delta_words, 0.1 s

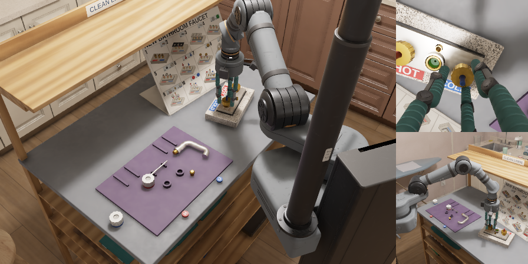R 115 991 1202, 0 100 0, 64 0 -77, 43. Base. Camera 1072, 0 70 72, 100 0 0

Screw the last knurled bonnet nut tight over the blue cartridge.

R up 1 ccw 25 close 21 B500500500
